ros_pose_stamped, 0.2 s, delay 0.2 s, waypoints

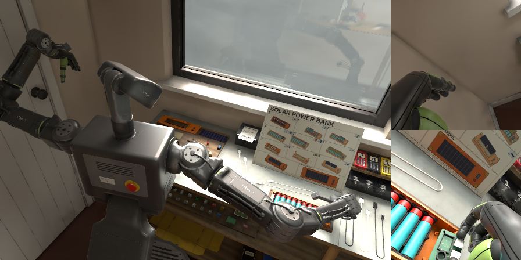R 207 -744 38, 0 -1 -100, 98 -21 0, 16, tips 17 26 106, 17 68 108, 6 45 64, -10 42 57, -22 41 52. L 401 445 395, 0 0 -100, -100 0 0, 96, tips 15 12 123, 21 -106 124, 4 -106 125, -13 -107 122, -28 -104 102. Base. Camera -600 -365 1006, 77 17 -62, 24 -97 3
right_pose: {position: {x: 0.2075, y: -0.7438, z: 0.0381}, orientation: {x: 0.777, y: 0.629, z: -0.003, w: 0.002}}
right_gripper: {position: 0.0158}
right_thumb: {thumb_x: 0.0170, thumb_y: 0.0256, thumb_z: 0.1062}
right_index: {index_x: 0.0170, index_y: 0.0681, index_z: 0.1082}
right_middle: {middle_x: 0.0061, middle_y: 0.0446, middle_z: 0.0641}
right_ring: {ring_x: -0.0100, ring_y: 0.0425, ring_z: 0.0573}
right_little: {little_x: -0.0215, little_y: 0.0412, little_z: 0.0519}
left_pose: {position: {x: 0.4010, y: 0.4449, z: 0.3951}, orientation: {x: 0.707, y: -0.707, z: 0.000, w: 0.001}}
left_gripper: {position: 0.0960}
left_thumb: {thumb_x: 0.0151, thumb_y: 0.0120, thumb_z: 0.1231}
left_index: {index_x: 0.0211, index_y: -0.1056, index_z: 0.1242}
left_middle: {middle_x: 0.0040, middle_y: -0.1062, middle_z: 0.1253}
left_ring: {ring_x: -0.0125, ring_y: -0.1069, ring_z: 0.1215}
left_little: {little_x: -0.0281, little_y: -0.1044, little_z: 0.1022}
base: {forward: 0.0000, left: 0.0000, turn_left: 0.000}

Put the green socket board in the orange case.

right_pose: {position: {x: 0.2093, y: -0.7325, z: 0.0367}, orientation: {x: 0.779, y: 0.626, z: -0.001, w: -0.001}}
right_gripper: {position: 0.0006}
right_thumb: {thumb_x: 0.0165, thumb_y: 0.0282, thumb_z: 0.1045}
right_index: {index_x: 0.0182, index_y: 0.0637, index_z: 0.1062}
right_ring: {ring_x: -0.0101, ring_y: 0.0427, ring_z: 0.0572}
right_little: {little_x: -0.0205, little_y: 0.0399, little_z: 0.0531}
left_pose: {position: {x: 0.3996, y: 0.4435, z: 0.3961}, orientation: {x: 0.707, y: -0.707, z: 0.000, w: 0.000}}
base: {forward: -0.0019, left: -0.0109, turn_left: 0.000}
